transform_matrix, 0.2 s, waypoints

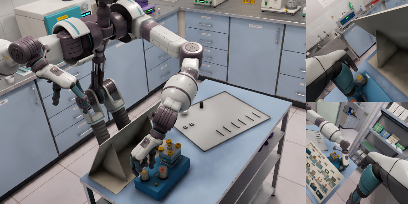R 447 -499 465, -1 1 -100, 94 35 0, 119, tips 21 -14 152, 30 130 154, 6 130 155. L 634 -343 121, -1 0 -100, 19 98 0, 32, tips 20 -23 153, 24 -94 155, 9 -55 84. Base. Camera 1390 -997 1075, -60 60 -53, 74 67 -8
right matrix: -0.350 0.937 -0.005 0.447 0.937 0.350 0.008 -0.499 0.010 -0.002 -1.000 0.465; gripper: 0.119; thumb: 0.021 -0.014 0.152; index: 0.030 0.130 0.154; middle: 0.006 0.130 0.155
left matrix: -0.982 0.190 -0.006 0.634 0.190 0.982 -0.003 -0.343 0.005 -0.004 -1.000 0.121; gripper: 0.032; thumb: 0.020 -0.023 0.153; index: 0.024 -0.094 0.155; middle: 0.009 -0.055 0.084
base: 0.000 0.000 0.000

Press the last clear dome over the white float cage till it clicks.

right matrix: -0.350 0.937 -0.006 0.447 0.937 0.350 0.008 -0.499 0.010 -0.003 -1.000 0.465
left matrix: -0.982 0.190 -0.009 0.634 0.190 0.982 -0.001 -0.343 0.008 -0.003 -1.000 0.142; gripper: 0.031; thumb: 0.021 -0.023 0.153; index: 0.022 -0.093 0.155; middle: 0.009 -0.055 0.090
